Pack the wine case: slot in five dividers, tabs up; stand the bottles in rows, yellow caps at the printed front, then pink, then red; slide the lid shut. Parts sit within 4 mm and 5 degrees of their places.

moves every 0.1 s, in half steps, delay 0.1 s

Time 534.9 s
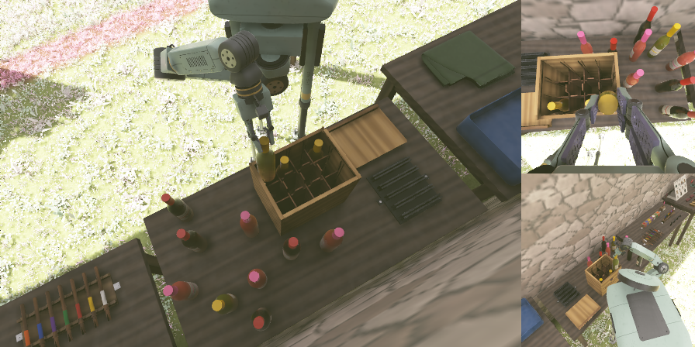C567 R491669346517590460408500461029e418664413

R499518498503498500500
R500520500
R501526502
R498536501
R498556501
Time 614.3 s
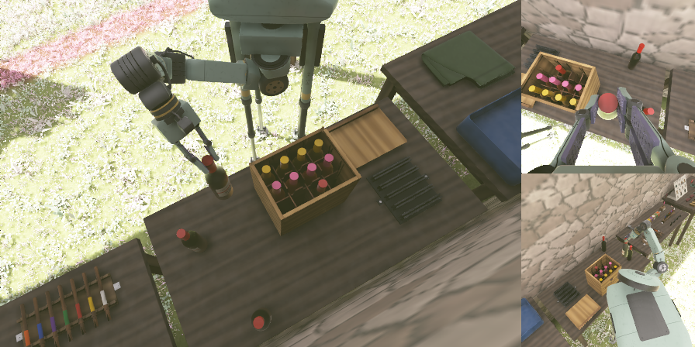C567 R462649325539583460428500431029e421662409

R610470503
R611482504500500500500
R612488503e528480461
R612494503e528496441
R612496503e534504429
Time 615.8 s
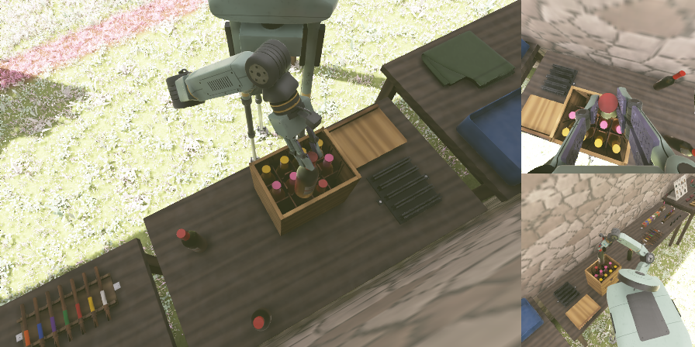C567 R520655326538583459427500432029e434661384

R504528495
R502516499
R500506500
R498502501
hold
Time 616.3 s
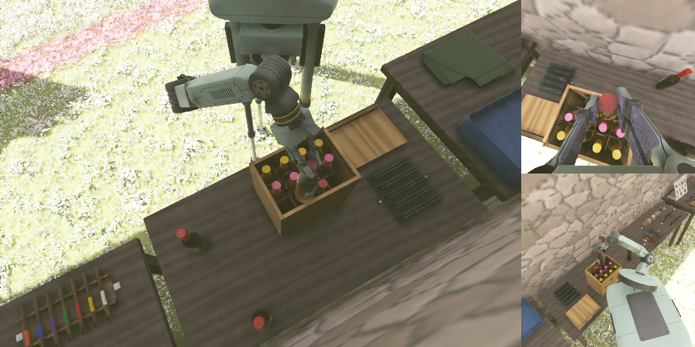C567 R521662324538583460427500432029e433664384

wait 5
R500494503
hold
hold
R498496501
R498498501
R500504500499500498500
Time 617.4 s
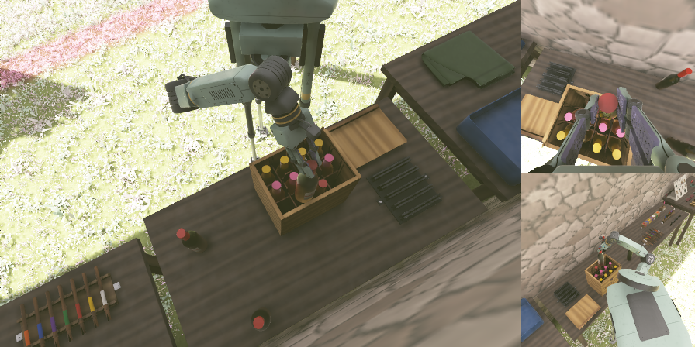C567 R521662324538583460427500432029e433664384

R503510498
R502516499
R500520500
R498526501
R498530501
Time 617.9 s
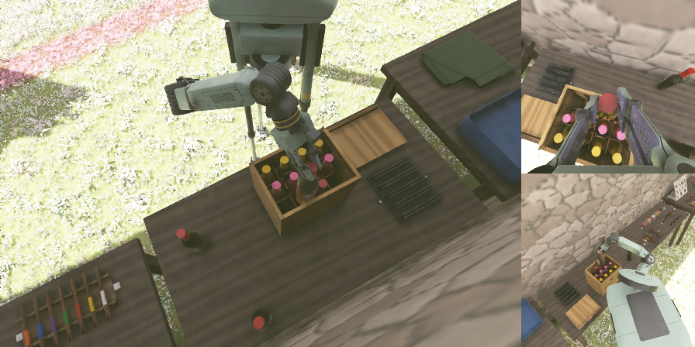C567 R521666324539583459427500432029e431667384

R498542501
R498556501
R500574503
R500588503
R500592503
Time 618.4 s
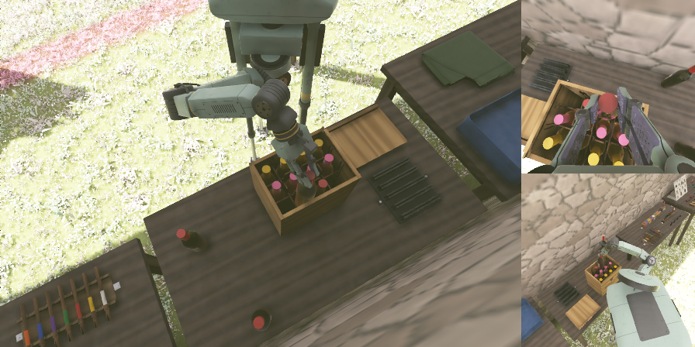C567 R521683324539582459427500432029e426677385

R498596501e480556503
R498594501e481560502
R500594503e482554506
R500574503
R498556504
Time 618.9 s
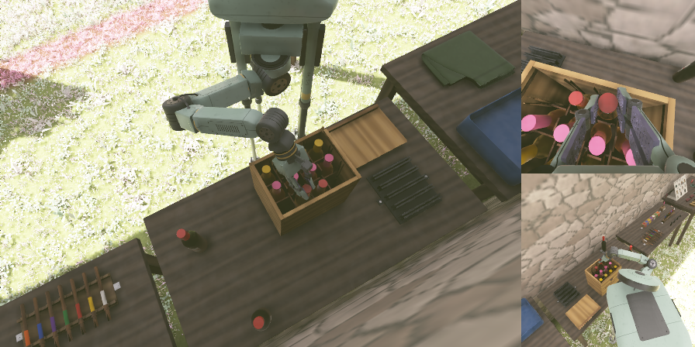C567 R521709324539582459427500432029e421691387

R498536504
R498520501
R498506501
hold
hold
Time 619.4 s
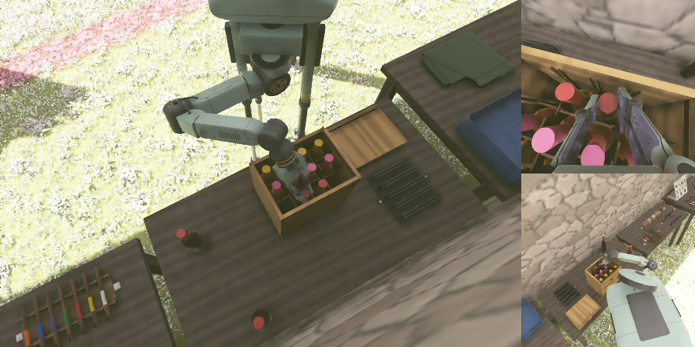C567 R521716324539583459427500432029e420694387

R500498500
R500502500500500500510
R501502502500500500505
hold
hold
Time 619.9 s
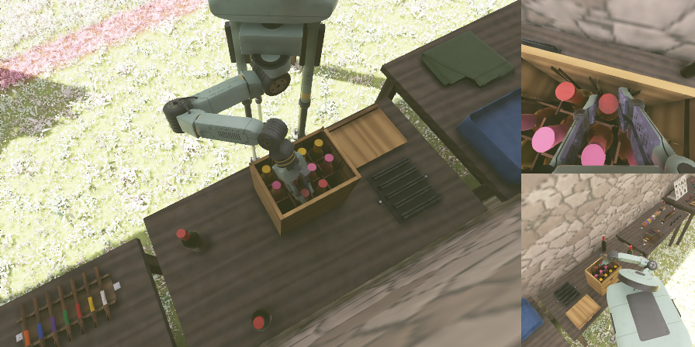C567 R521716324539582459427500432034e420694387

R501498502
R501488502
R500474500
R500452500
R499436498
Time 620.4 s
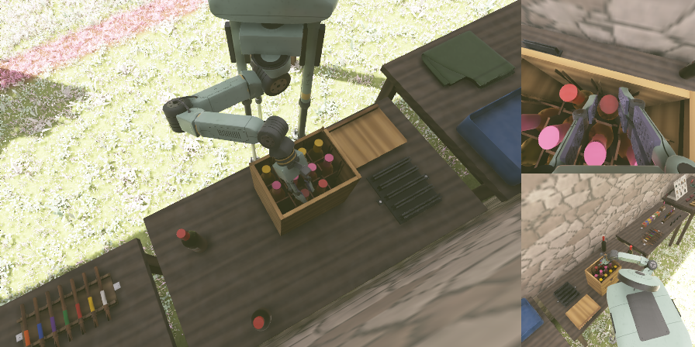C567 R521711324539583459427500432034e421691387

R490440497
R474454492
R450474483
R428492477
R410500473
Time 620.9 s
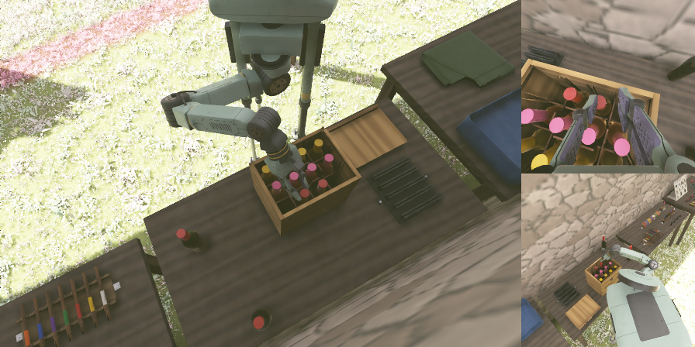C567 R511701321539583459427500432034e419689391

R402500469500502500500
R398500467
R396500468
R400502470501502502500
R400500470
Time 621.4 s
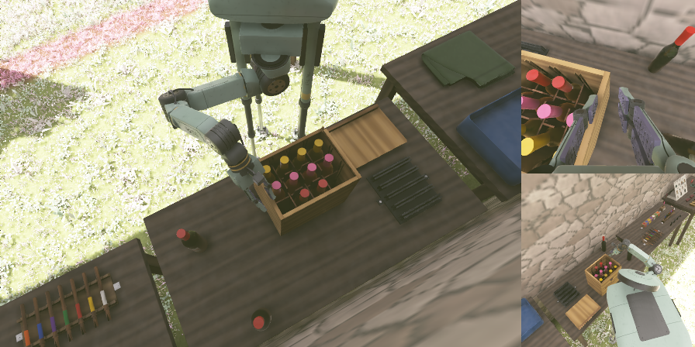C567 R485701313539583459426501432034e414696400

R400500470e492520516
R396500468498504501500
R399500468
R399500468
R399500468
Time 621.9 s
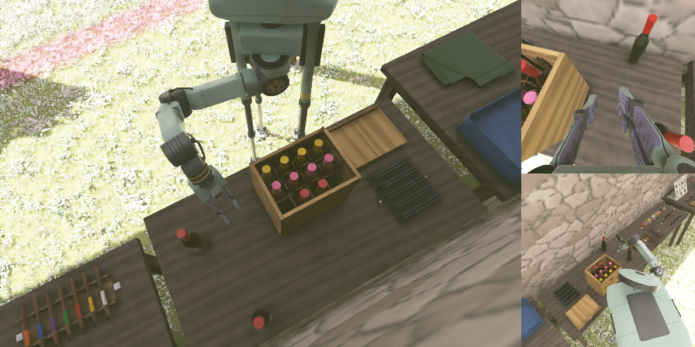C567 R458701305538583458425500433034e412699403

R399502468501502502500
R399500468500504503500
R402500469
R407506470
R420512473
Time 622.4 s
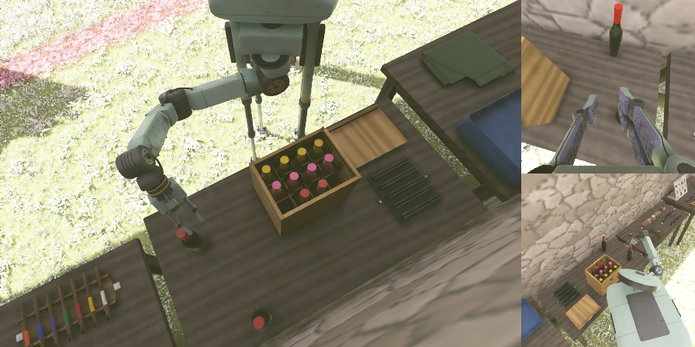C567 R431701297537583458425500434034e413697400

R444522482
R467528490
R486526495
R495518496500502500500
R500510500
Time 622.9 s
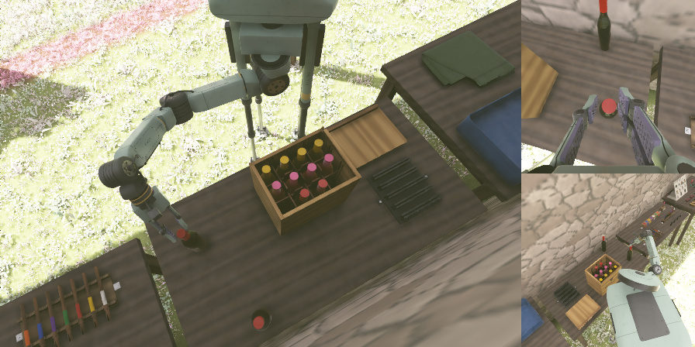C567 R423707294537583458424500435034e414699399

R500506500
hold
hold
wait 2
R500510500500500500508
R500520500
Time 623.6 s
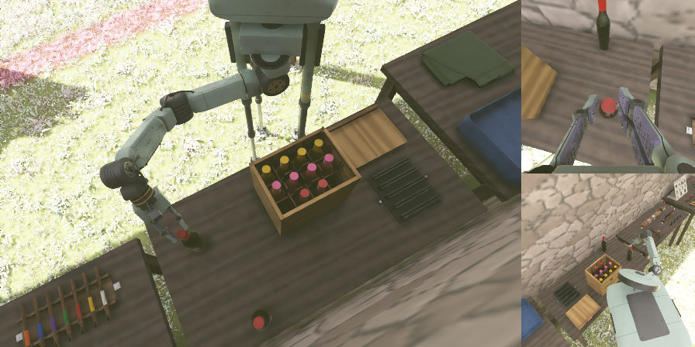C567 R423708294536583457424500435034e414699399

R497536500
R497544500
R500540500
R501528502
hold
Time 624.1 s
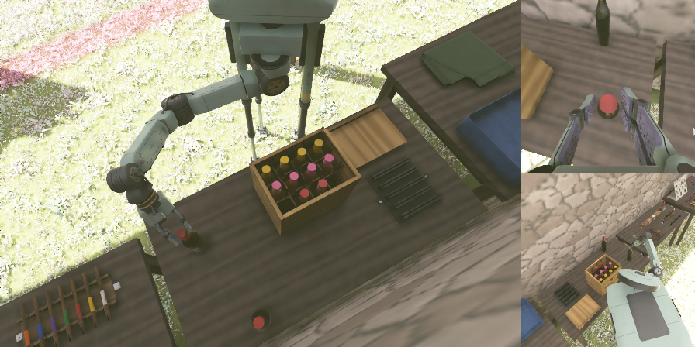C567 R422717294536583457424500435042e413705401

R500504500
hold
hold
R500500500500500500460
R500500500500500500460
R500500500500500500460
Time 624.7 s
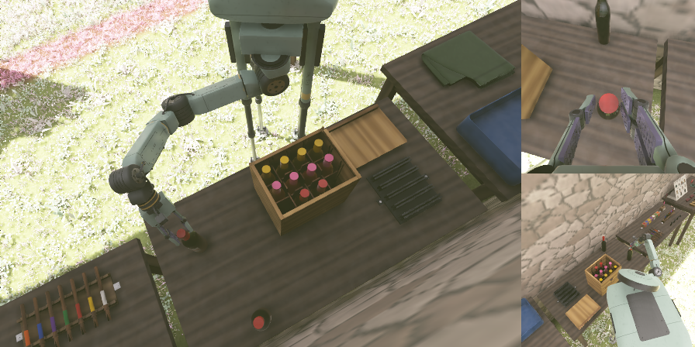C567 R422718294536583457424500435037e413705401

R500500500500500500463
hold
hold
hold
hold
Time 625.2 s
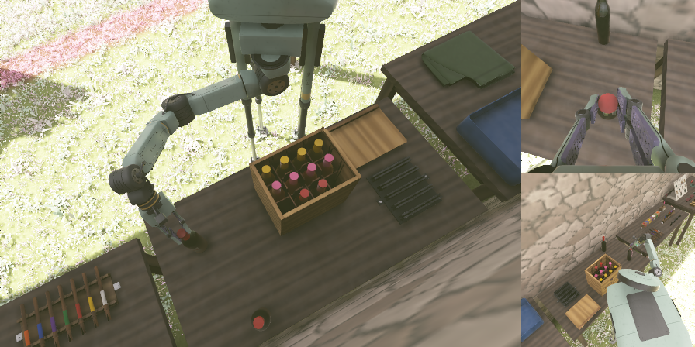C567 R422718294536583457424500435029e413705401

R500498500
R500488500
R501472502
R504440502
R511414504
R524396512
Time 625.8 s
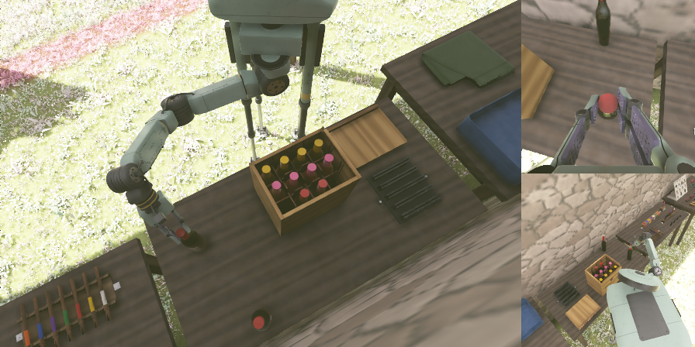C567 R423711294537583458424501435029e414699399

R540396517
R551396522
R556402521
R556404521
R558402521
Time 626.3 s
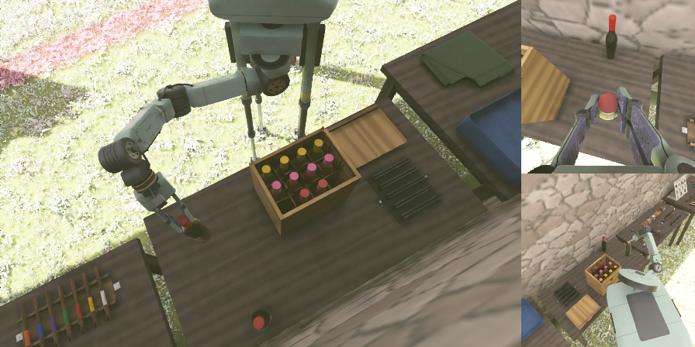C567 R435685298536583458424500435029e416685398

R560402523
R557406522
R561408524e523450490
R566414525
R577422530
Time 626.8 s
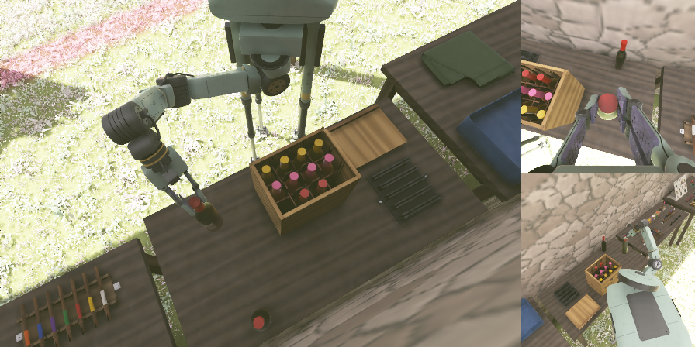C567 R450661304536583458424501435029e422671396

R583430530498502501500
R588442534
R592452536
R599464538
R599474538
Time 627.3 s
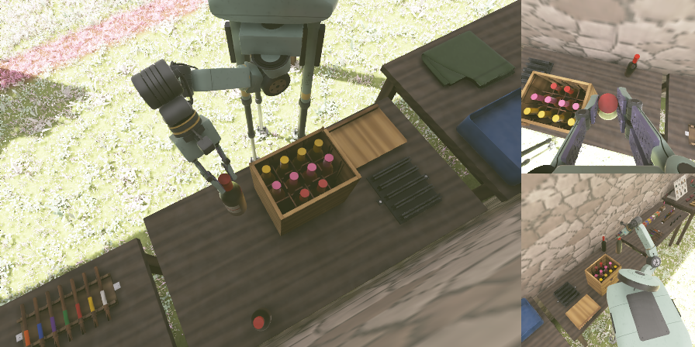C567 R474646313535583457423500436029e427660396

R604484539
R602492539
R604496539
R599496538e524490475
R602496539e528494461
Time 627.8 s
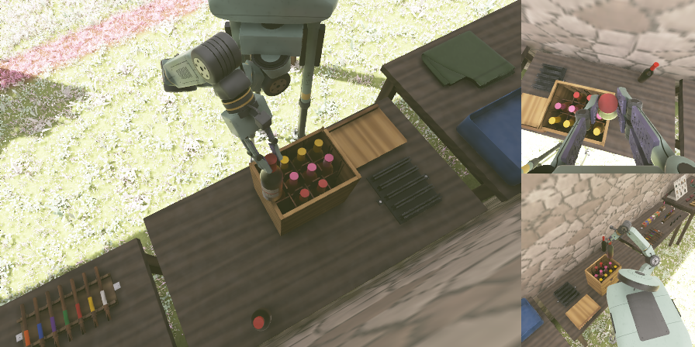C567 R501644323535583457423500436029e432655394

R602496539e535496454
R602494539e542490456
R603496540e551490452
R602496539e555486454
R598496537500502500500e558488454
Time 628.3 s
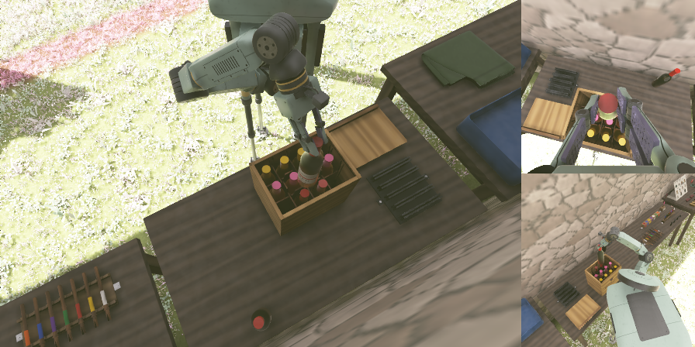C567 R528644333535583457423500436029e444653381

R584498532e556492458
R569504528e544492472
R547514520e524496485
R531522514e514512479
R518530507e510528470
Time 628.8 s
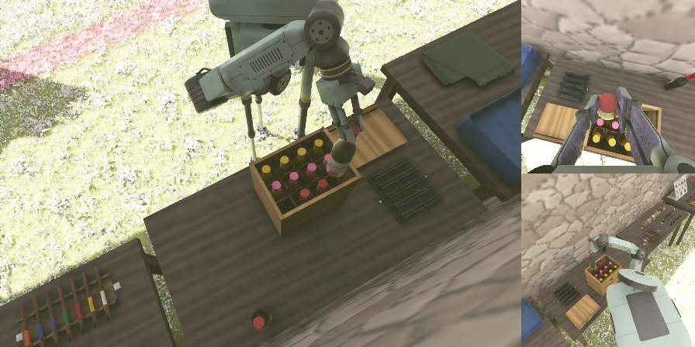C567 R547647340535583457423500437029e454652374

R508536504e501530474
R503534500
R504534502
R504534499
R506538498
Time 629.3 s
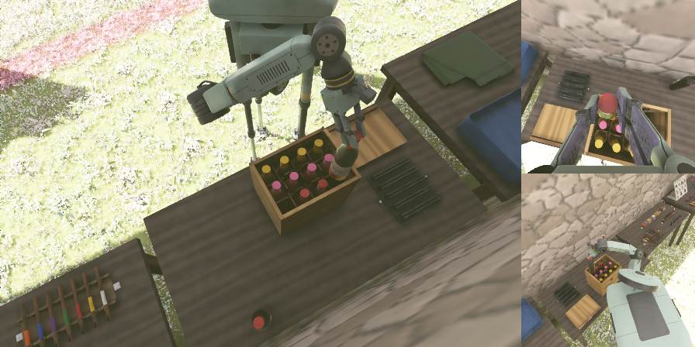C567 R549657341535583457423500437029e453658369

R507540500
R507538500
R504528499
R501518502
R500508503
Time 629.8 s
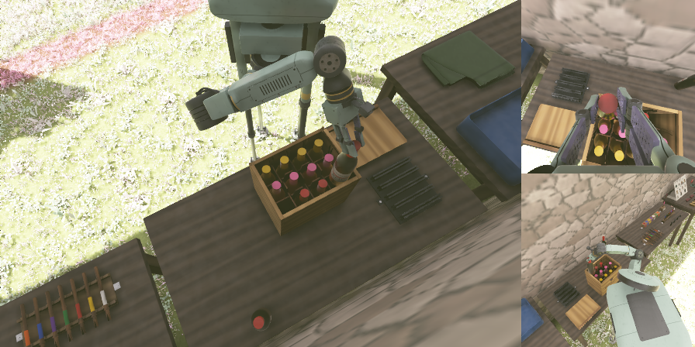C567 R551667340535583457423500437029e451662368

R500502503
hold
hold
hold
R500502497499500498500
R502508496
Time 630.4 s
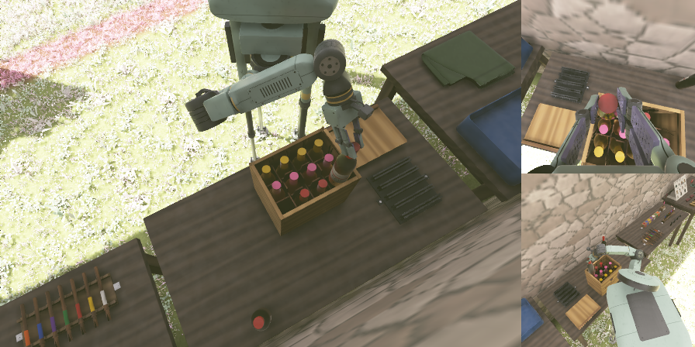C567 R551668340535583457423500437029e451662368

R500516497499500498500
R500518500
R498520501
R498522501e495518494
R498538501
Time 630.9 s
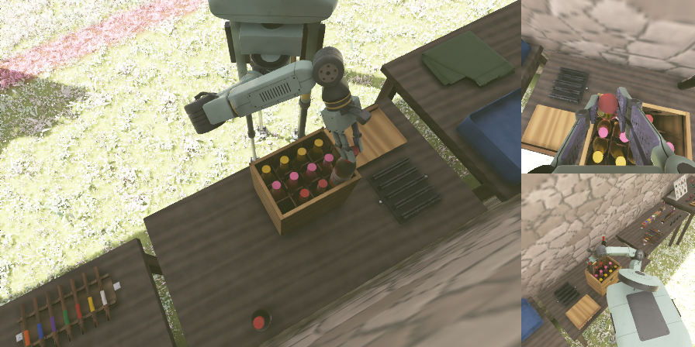C567 R551674339536583456423500437029e449666367

R501554502
R500570503
R498580501
R497588502
R498588501
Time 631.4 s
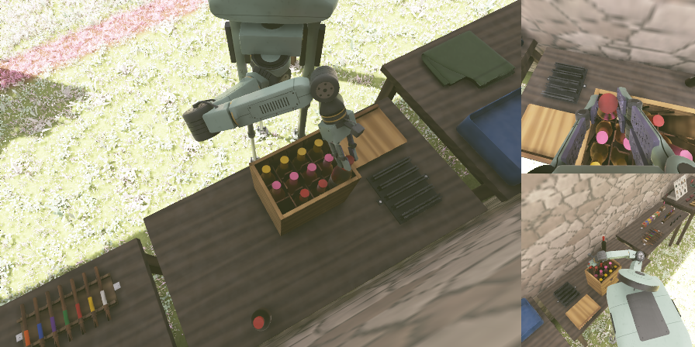C567 R551692339536582456423500437029e445676366

R500582503e487546492
R498578504e487548492
R498562504e492534496
R498544501e490520500
R498526501e496510501
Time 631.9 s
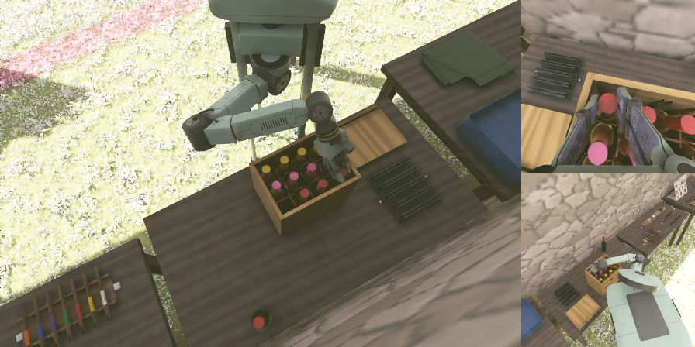C567 R551713339536582456423500437029e442686365

R498514501e497508500
R500506503e497504500
Re500500500
hold
hold
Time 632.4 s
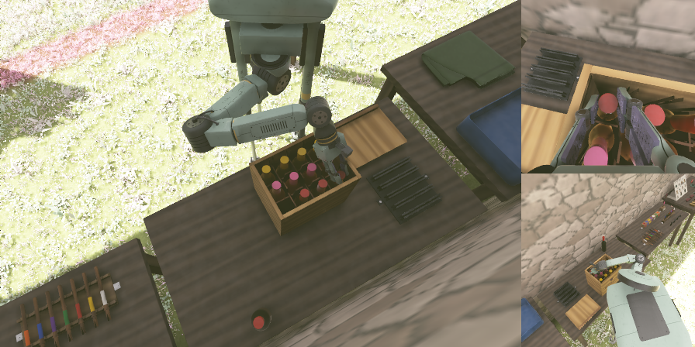C567 R551716339536582456423500437029e441687365

R499502498502500499510
R499502498502500499505
R499502498
R499500498
R500488500
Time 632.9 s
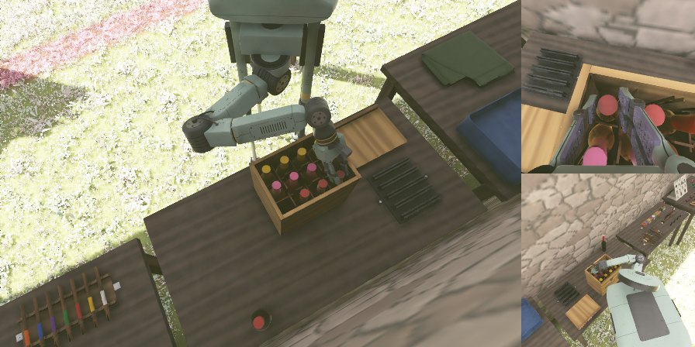C567 R551716339536582456423501437034e441687365

R500472500
R500448500
R498434497
R492438486500502500500
R484456472500504500500
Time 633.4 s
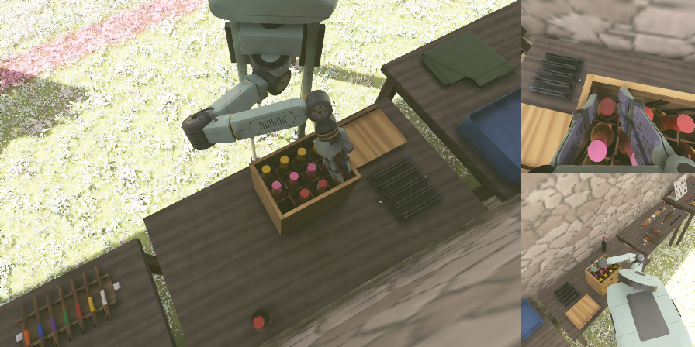C567 R551705339536582456423501437034e442681366

R468478447500508500500
R455494426500510500500
R445502414499512498500
R442502406497516500500
R441500404497518500500
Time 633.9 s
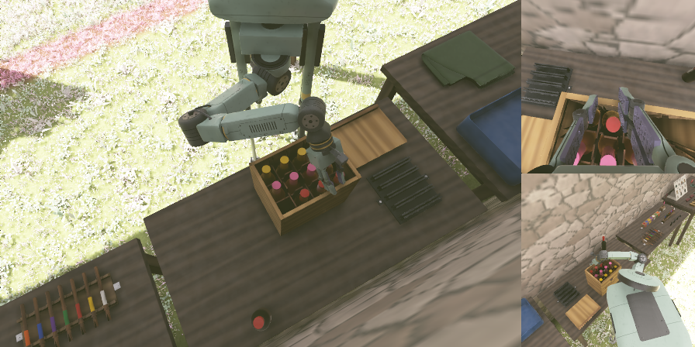C567 R540701321533582454417501444034e438684369

R440500403498520501500
R439500406497520500500
R441500404497522500500e500508497
R440500403497522500500
R442502406497522500500
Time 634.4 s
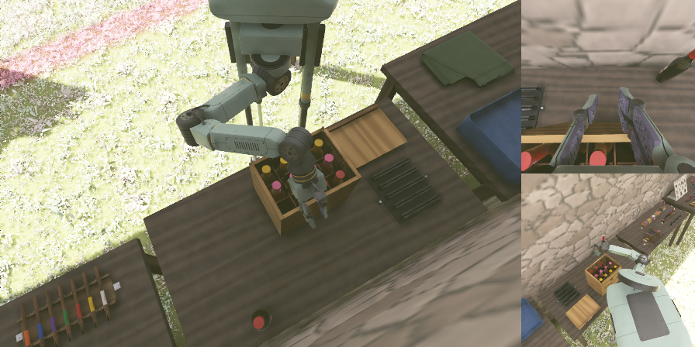C567 R524701296524582448409501459034e437686369

R442502406497522500500
R442502406497522500500
R441504404498522501500
R442506406497522502500
R441506404496520501500
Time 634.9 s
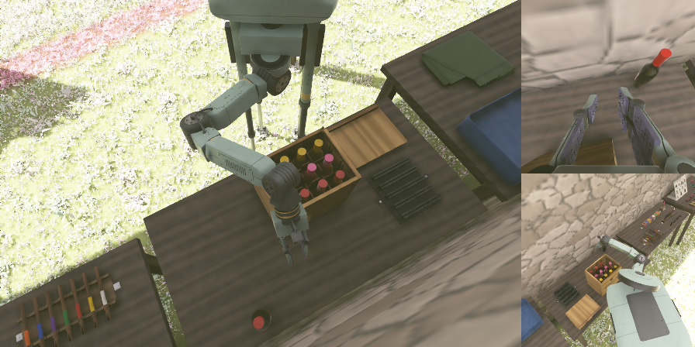C567 R508702271514581444403501478034e442685365

R444506405496520501500
R444508405497518500500
R444510405497516500500
R442512406497514500500
R447510412496512501500
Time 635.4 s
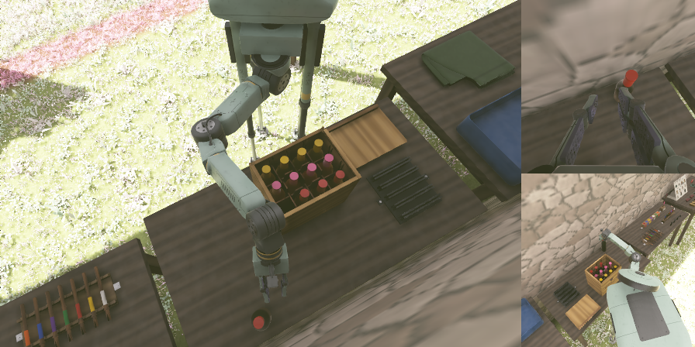C567 R493704246505581441400501493034e453685357

R460510430497510502500
R475510454
R488508474
R495508486
R500506493
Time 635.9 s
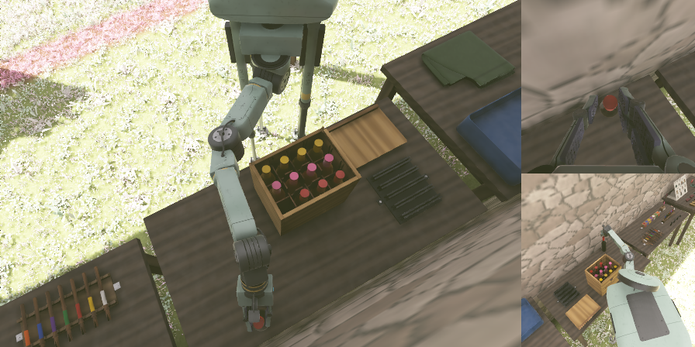C567 R485707233501580440400500499034e463685353

R500504497
hold
R500502500
hold
hold
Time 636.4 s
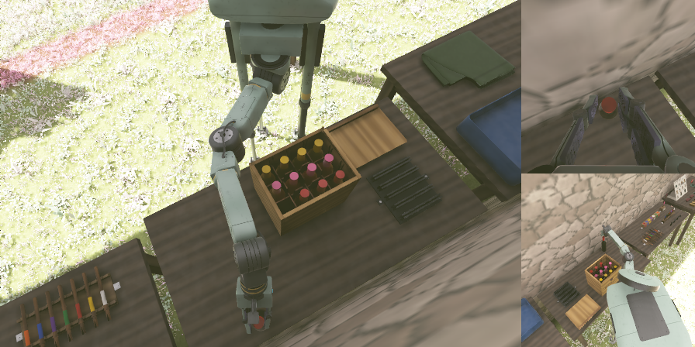C567 R484708232501580440400500499034e463686352

R499508498500500500508
R498518497
R498536497
R499544498
R500540500
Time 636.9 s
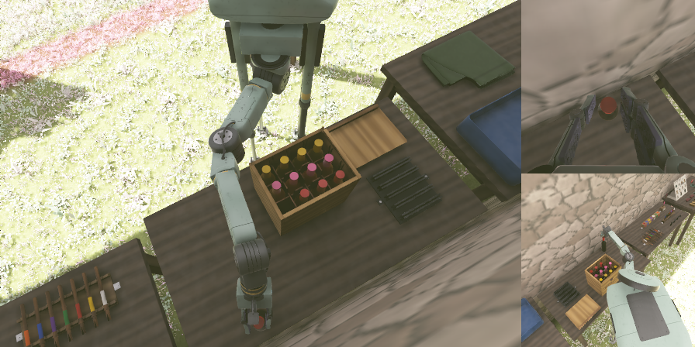C567 R484713232501580440400500499042e461689352

R500526500
R500512500
hold
hold
hold
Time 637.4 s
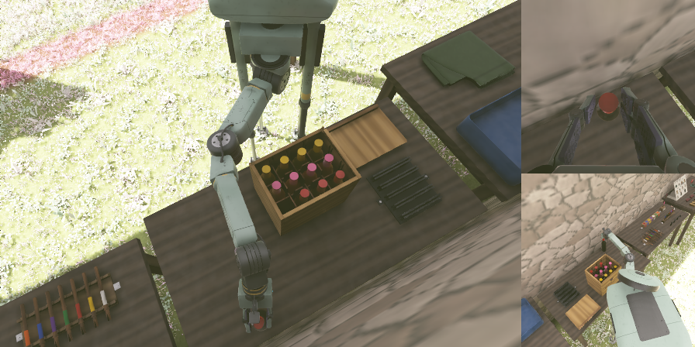C567 R484718231501580440400500499042e460691353

R500500500500500500460
R500500500500500500460
R500500500500500500460
hold
hold
hold
R500500500500500500460
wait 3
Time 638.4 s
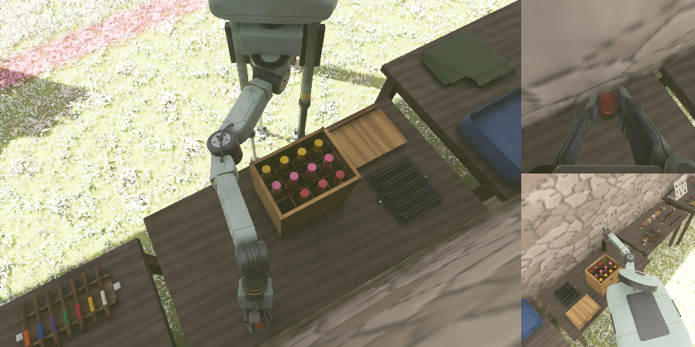C567 R484718231501580440400500499029e460691353

hold
hold
R501494502
R500482500
R501456502
R502422506
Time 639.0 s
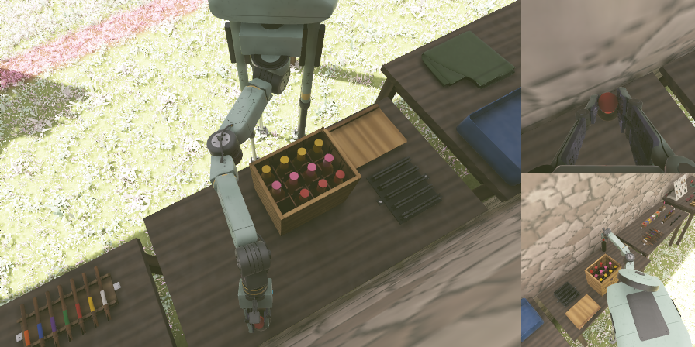C567 R484717231501581441400500499029e461689352

R505398516497498500500
R506390528497496500500
R510394540497494500500
R514400555497492500500
R516408565497492500500e463466528
